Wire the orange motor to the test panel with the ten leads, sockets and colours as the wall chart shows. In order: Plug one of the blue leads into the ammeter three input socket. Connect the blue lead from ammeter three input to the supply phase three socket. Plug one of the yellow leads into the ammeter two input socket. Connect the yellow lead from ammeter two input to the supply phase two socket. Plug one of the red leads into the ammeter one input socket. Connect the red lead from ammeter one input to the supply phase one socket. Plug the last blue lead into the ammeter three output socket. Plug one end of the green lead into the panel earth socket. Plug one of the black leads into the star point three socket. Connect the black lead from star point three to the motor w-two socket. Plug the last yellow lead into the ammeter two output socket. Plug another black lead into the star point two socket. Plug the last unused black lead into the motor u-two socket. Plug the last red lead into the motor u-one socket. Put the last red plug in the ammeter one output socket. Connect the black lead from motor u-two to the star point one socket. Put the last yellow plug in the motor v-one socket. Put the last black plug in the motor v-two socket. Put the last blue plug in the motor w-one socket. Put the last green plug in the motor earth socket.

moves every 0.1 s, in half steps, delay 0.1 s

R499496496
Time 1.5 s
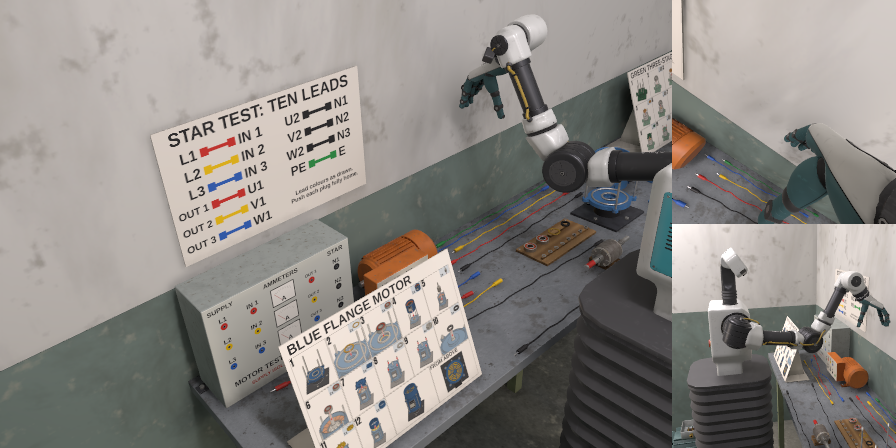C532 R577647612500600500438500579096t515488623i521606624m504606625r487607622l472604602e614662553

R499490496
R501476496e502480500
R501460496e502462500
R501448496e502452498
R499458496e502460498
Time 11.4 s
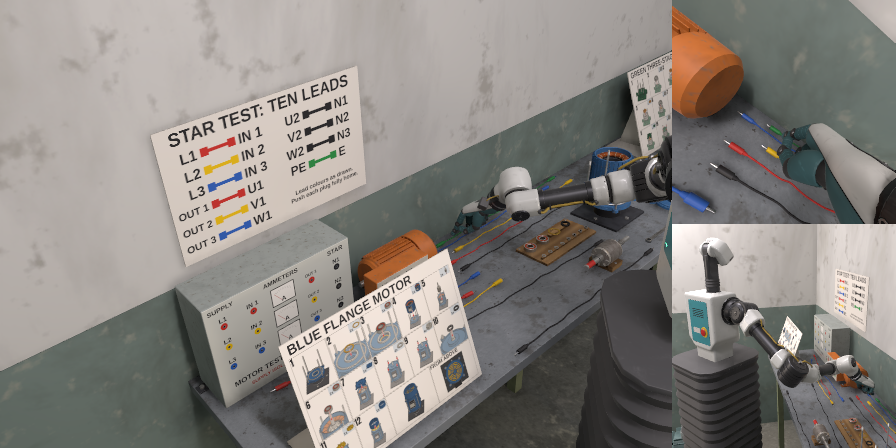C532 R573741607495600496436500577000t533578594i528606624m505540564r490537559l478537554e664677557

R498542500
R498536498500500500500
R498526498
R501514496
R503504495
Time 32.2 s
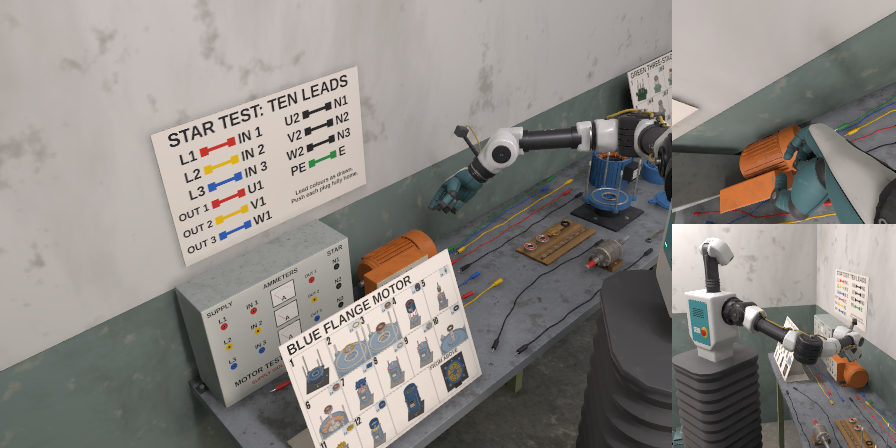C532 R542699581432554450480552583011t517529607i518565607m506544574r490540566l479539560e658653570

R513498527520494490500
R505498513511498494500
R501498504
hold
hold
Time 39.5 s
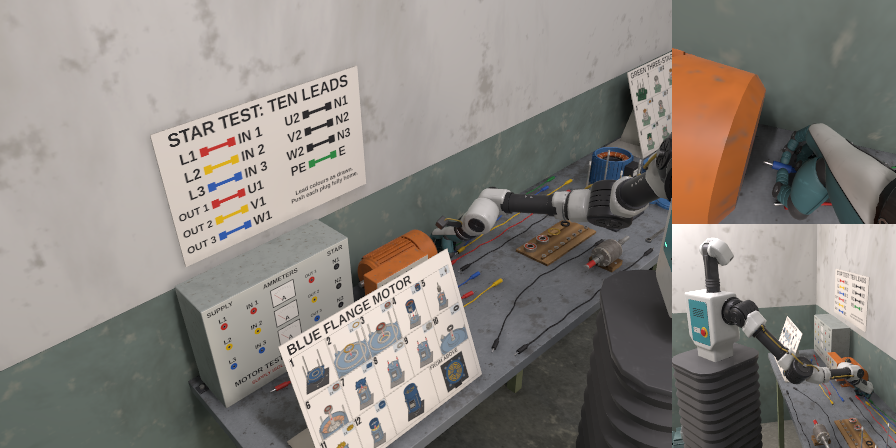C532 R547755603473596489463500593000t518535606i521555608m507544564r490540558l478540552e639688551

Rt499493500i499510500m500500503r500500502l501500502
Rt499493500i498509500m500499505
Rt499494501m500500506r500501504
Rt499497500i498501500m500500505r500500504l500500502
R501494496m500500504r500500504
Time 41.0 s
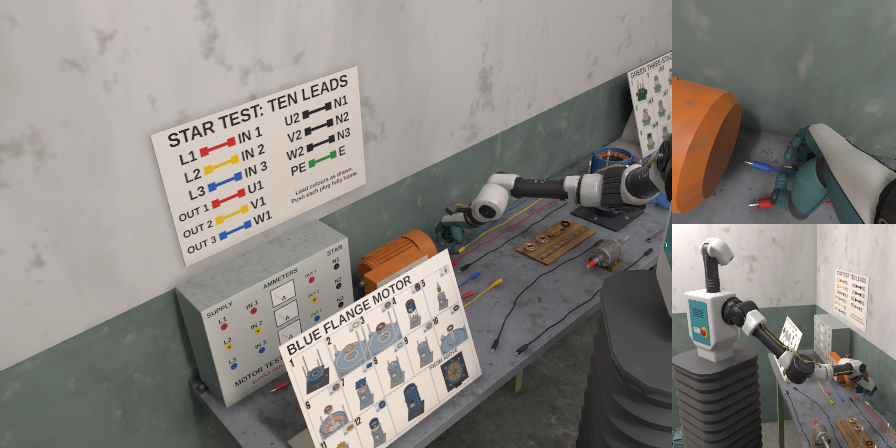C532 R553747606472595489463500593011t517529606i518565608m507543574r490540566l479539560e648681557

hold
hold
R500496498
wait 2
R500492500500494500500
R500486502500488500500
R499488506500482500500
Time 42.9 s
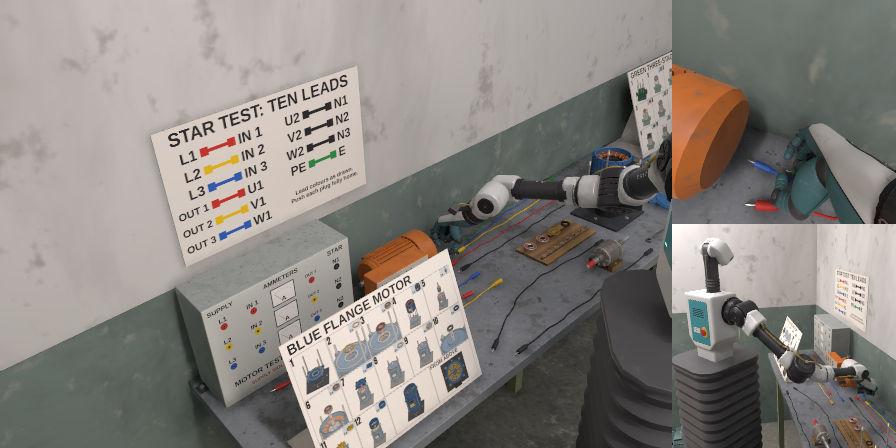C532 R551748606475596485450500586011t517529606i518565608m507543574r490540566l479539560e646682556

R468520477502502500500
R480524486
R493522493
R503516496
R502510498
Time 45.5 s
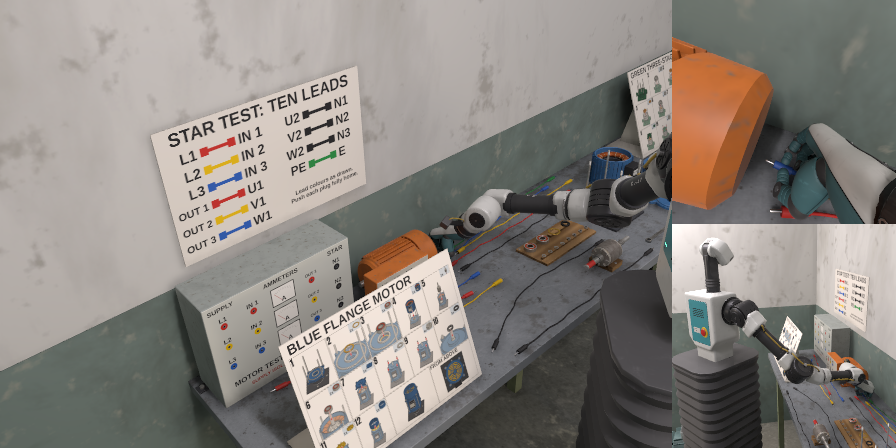C532 R546755603474596486450500587000t518535606i519555608m507544566r491540559l479540553e639687552

R502472498
R504460499
R508446502500502502500m500501499r499502499l500501499
R512436502499504504500
R516424503499504506500
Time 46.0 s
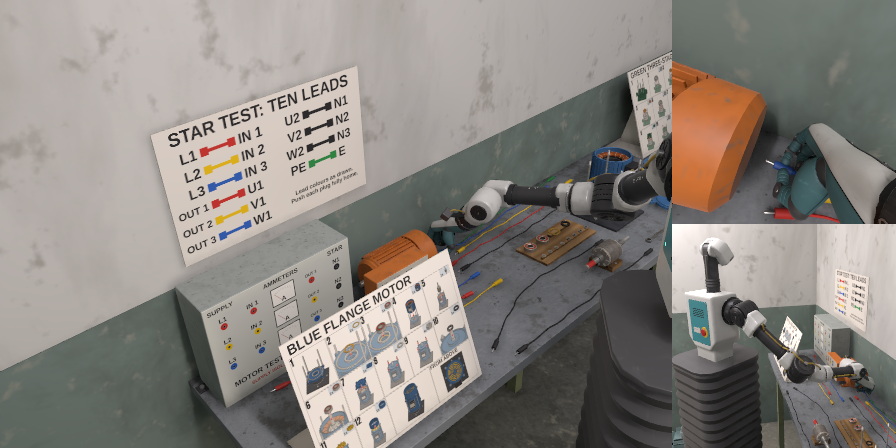C532 R547747603474595486451499587000t518535606i519555608m507544563r490541556l479541551e642684555

R518412504499504506500
R516400503497506505500t500509496i502489493m500501500r500501500
R510392502495506505500t501511495i503488491
R504386499495506503500t501513494i503486490
R499386496495506503500t501515492i502484488
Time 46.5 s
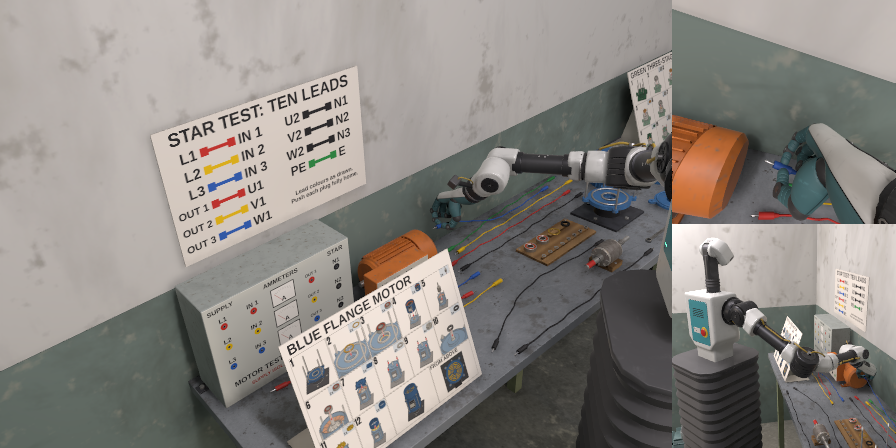C532 R550725605468594486455498590000t518535606i520555608m507545563r490543556l478542551e652669564

R493386494493508503500t502517491i504483487
R491388494493508503500t502518490i504482486
R491386492494506501500t501514493i503485489m500500499
R491388492494506501500t500510495i502488492r500501499
R491390492493506503500t500507496i502490493
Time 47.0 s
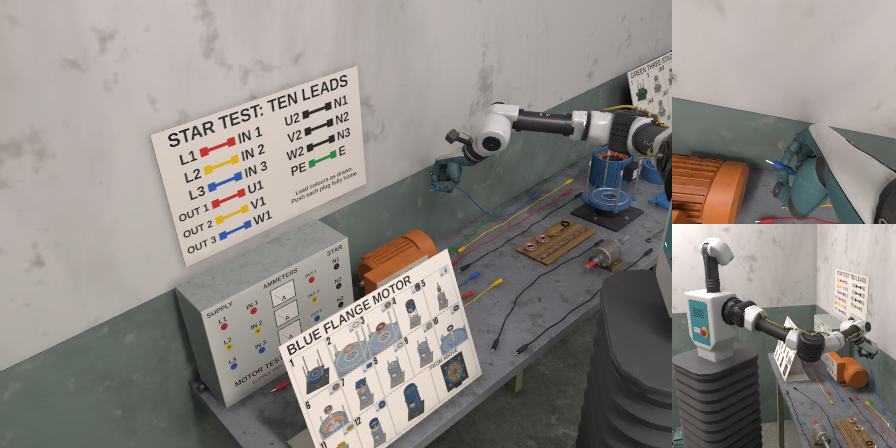C532 R549696604465592484462502592000t518535606i519555608m507545563r490543556l478542551e653651571

R493390493493506503500
R495388495493504505500
R495388495494504507500t501509496m500500501r500499500
R499390496496502509500t501511495i503488491
R501390496496502511500t501512494i503487490
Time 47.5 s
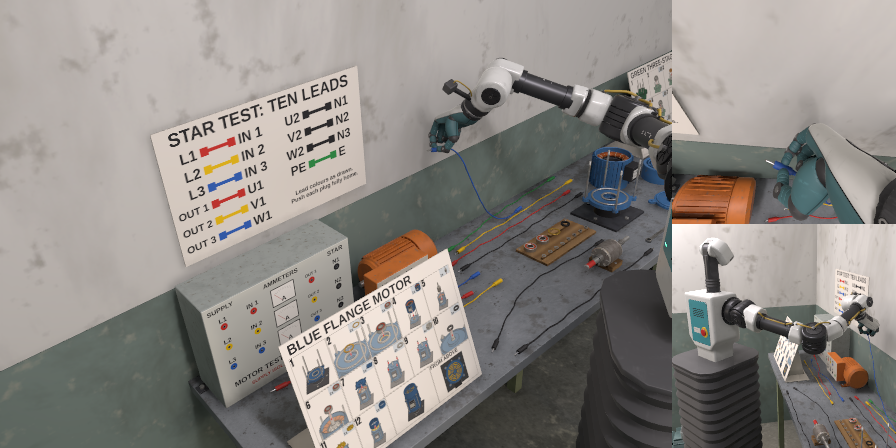C532 R547667603461590480466506594000t517535606i519555608m507545562r490544555l478542550e650645572

R503388496497502514500t501513494i503486490
R506388493497502514500t501514493i503485489
R510388490501502515500t501513493i503486489
R511390484503502517500t501509496i502488492m500500499r499501500
R515392475503504517500i502489492
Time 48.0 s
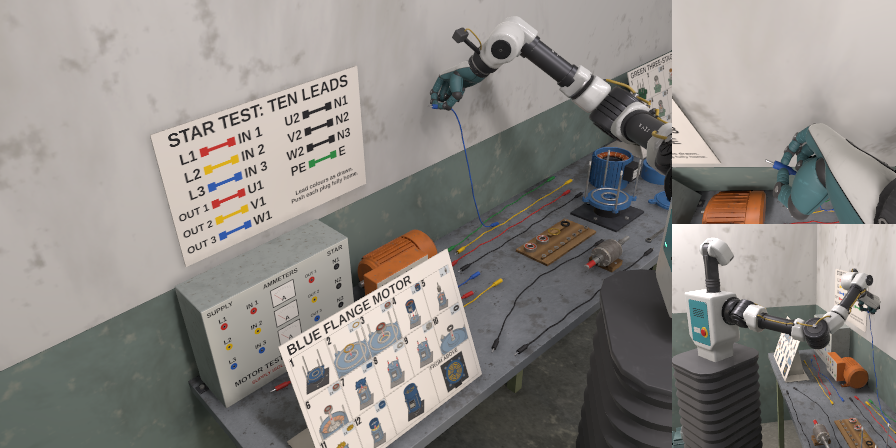C532 R548639602450584479467504594000t518535606i519555608m507545563r490543555l478542550e645642573

R518396463503504517500t501507497i502490493
R518406442505504515500
R516420424505504513500m500500501
R513440409506502511500
R509456398504498511500t500509496i502489492
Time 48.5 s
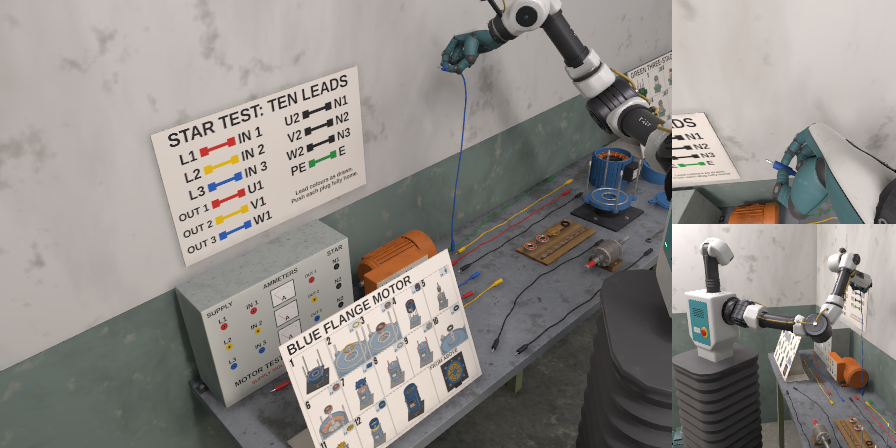C532 R552614591438577484471496595000t518535606i519554608m507545562r489544556l478542550e642638573

R508470393504494511500t501511495i503488491
R508480391504490509500t501513493i503486489
R508488393502488509500t501515492i502484488
R506490401502486509500t502516491i504484487
R506492411503486507500t502518490i504482486
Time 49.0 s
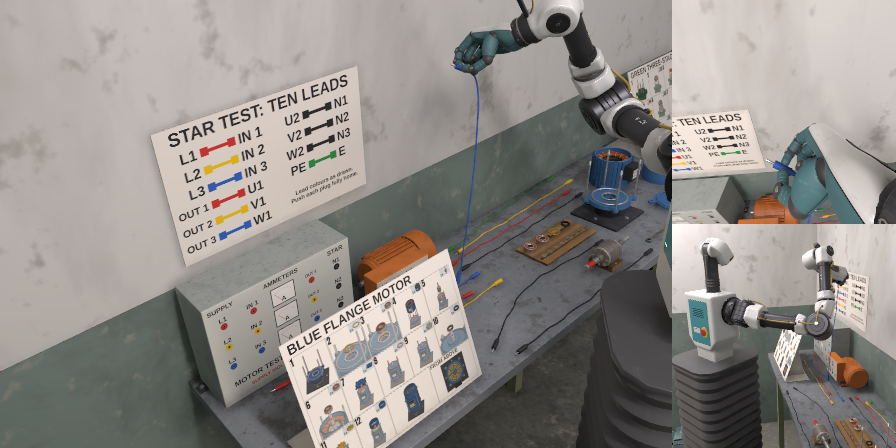C532 R555607564432571484466489594000t517535606i519554608m507545563r489544556l478542550e638638573

R506494422501486506500t502516491i504484487
R506496432501486506500t502515492i504484488
R503496444503488507500t501512494i503487491m500500499
R503496454503490505500t500508496i502490493
R502496462502492502500
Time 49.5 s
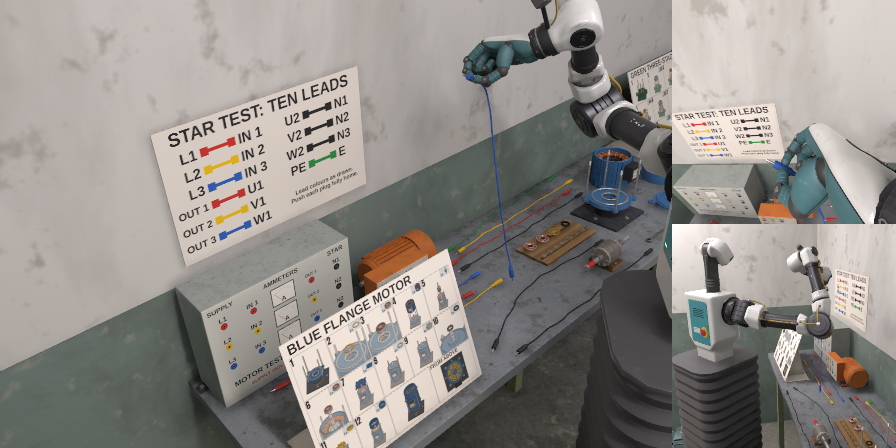C532 R556607545429567477457485589000t518535606i519554608m507545563r489544556l478542550e633639573

R502496472500494502500
R500496482500496502500
hold
R499496494
hold
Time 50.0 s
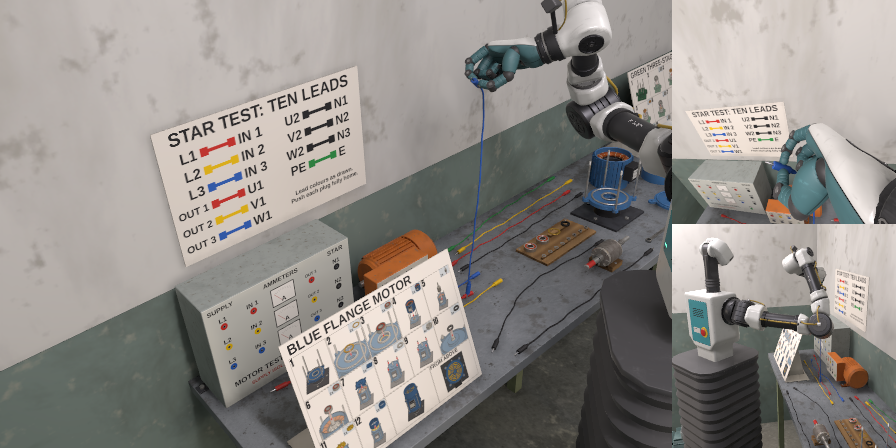C532 R557607540429565474453484587000t517535606i522554608m507545562r489544556l478542550e631639572

hold
hold
hold
Rt502508496i499491494m500500501
R497496495
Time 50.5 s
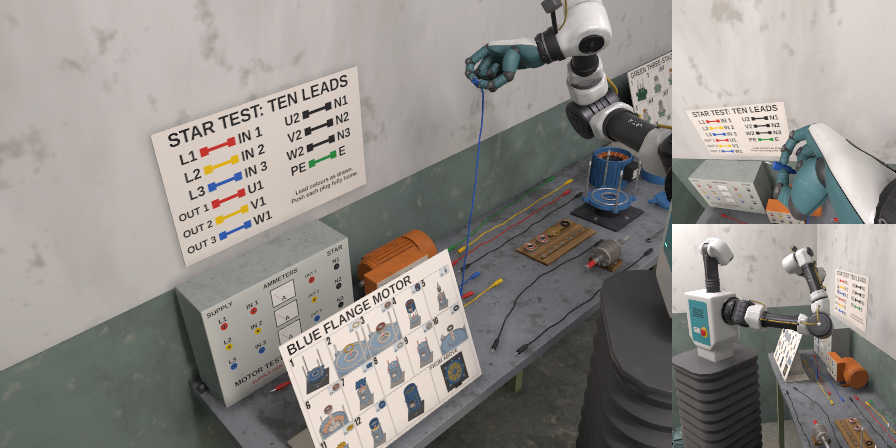C532 R557607539429566474453484587000t517535606i522554608m507545562r489544556l478542550e631639572

hold
R497496493
hold
hold
hold
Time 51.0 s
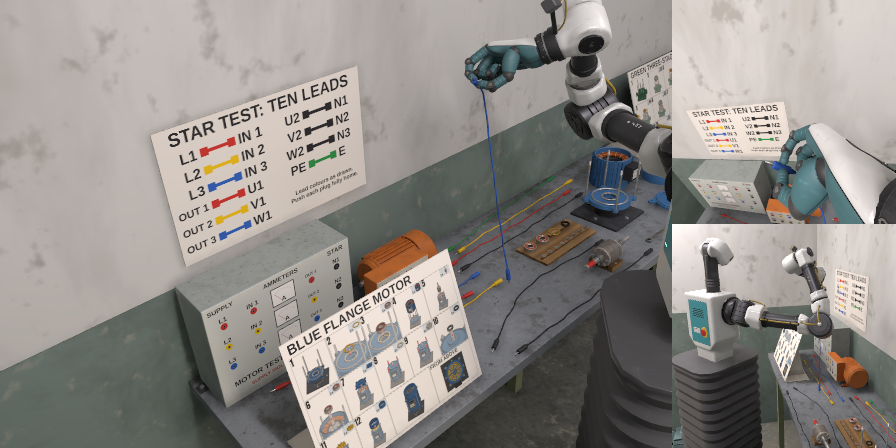C532 R557607539429566474453484587000t517535606i522554608m507545563r489544556l478542550e630639572

hold
hold
hold
hold
hold
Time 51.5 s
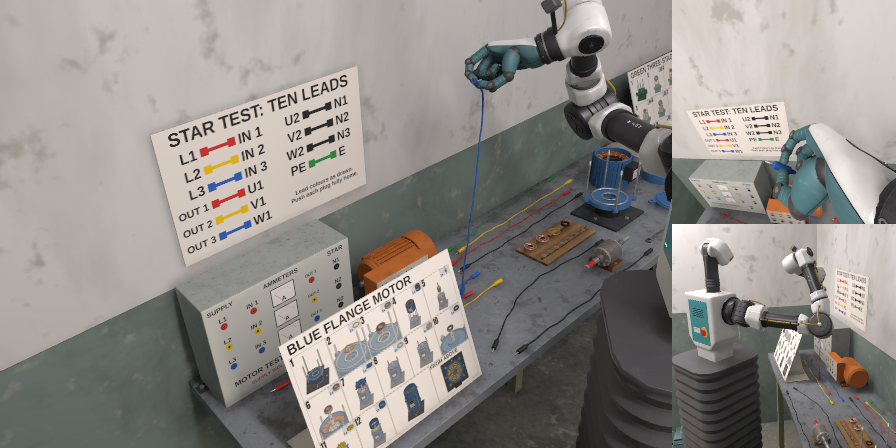C532 R557607539429566474453484587000t517535606i522554608m507545563r489544556l478542550e630639572

Rt503509496
hold
hold
hold
hold
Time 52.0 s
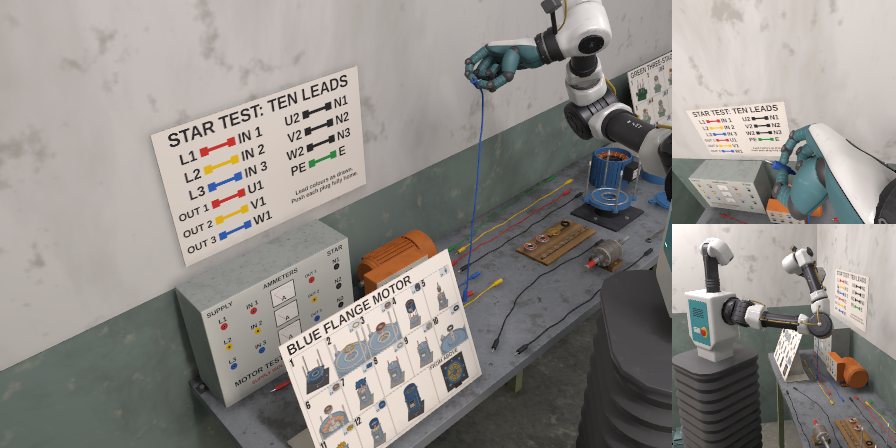C532 R557607539429566474453484587000t518535606i522554608m507545563r489544556l478542550e630639572

hold
hold
hold
hold
hold
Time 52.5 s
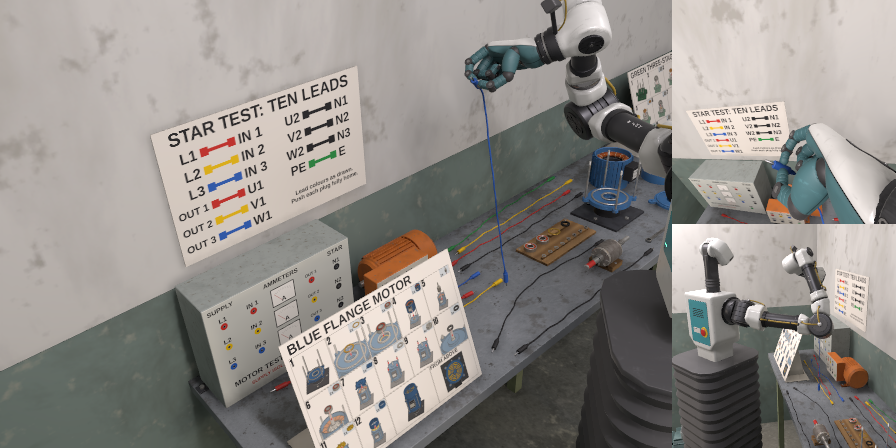C532 R557607539429566474453484587000t518535606i522554608m507545563r489544556l478542550e630639572

hold
hold
hold
hold
hold
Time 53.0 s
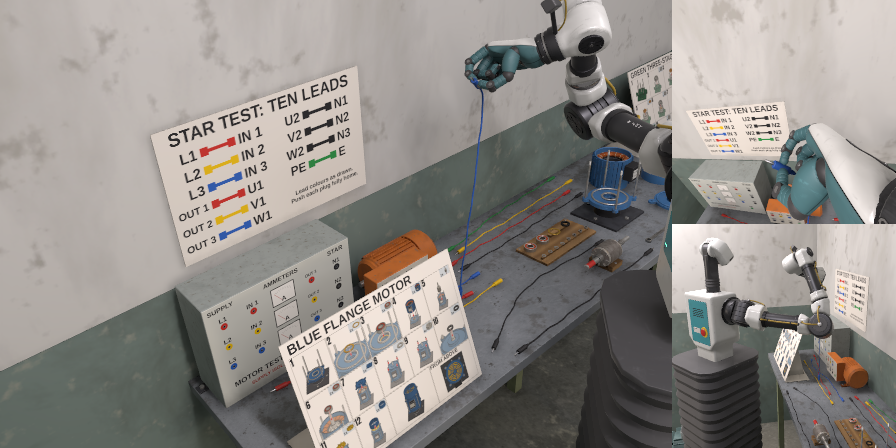C532 R557607539429566474453484587000t518535606i522554608m507545563r489544556l478542550e630639572

hold
hold
hold
Rt504509496
hold
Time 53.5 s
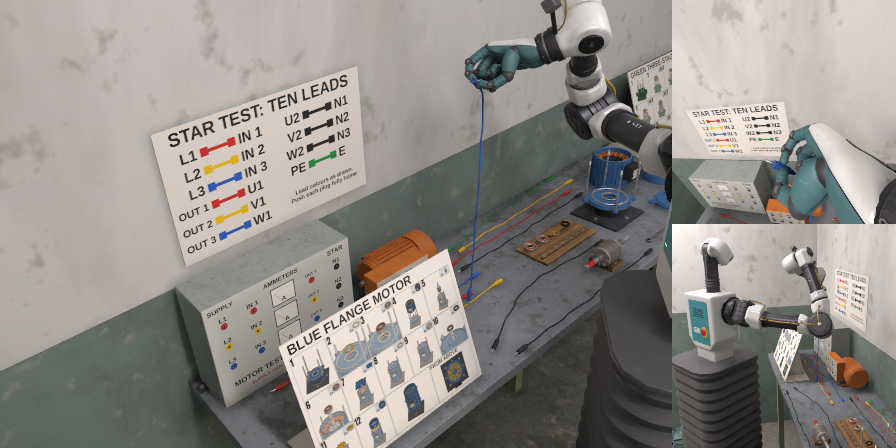C532 R557607539429566474453484587000t518535606i522554608m507545563r489544556l478542550e630639572

hold
hold
hold
hold
hold
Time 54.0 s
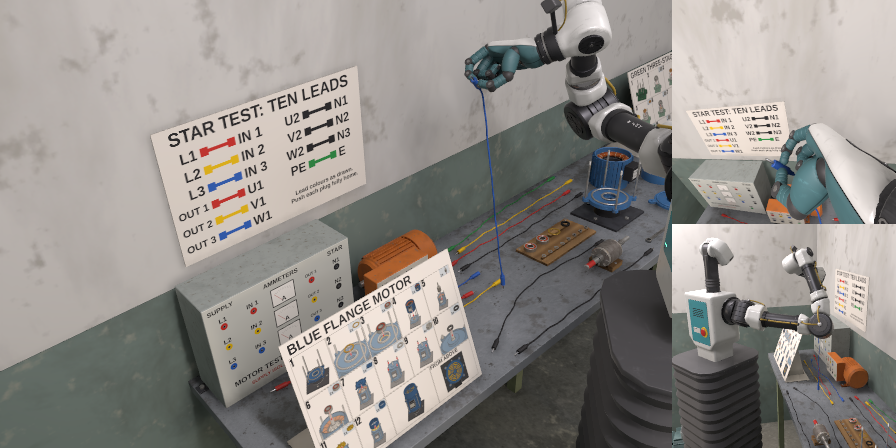C532 R557607539429566474453484587000t519535606i522554608m507545563r489544556l478542550e630639572

hold
hold
hold
hold
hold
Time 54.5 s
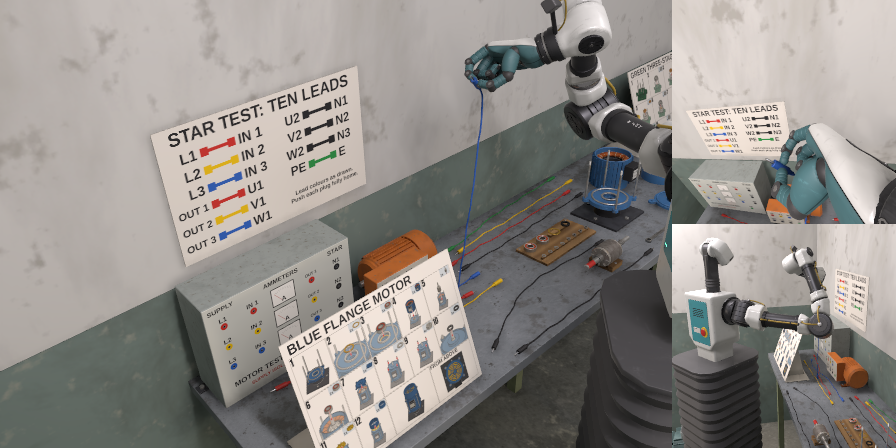C532 R557607539429566474453484587000t519535606i522554608m507545563r489544556l478542550e630639572

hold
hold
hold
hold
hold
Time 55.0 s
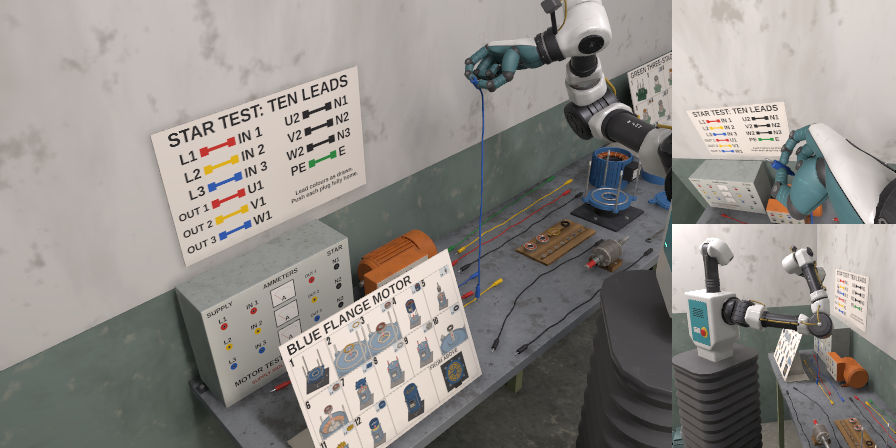C532 R557607539429566474453484587000t519535606i522554608m507545563r489544556l478542550e630639572

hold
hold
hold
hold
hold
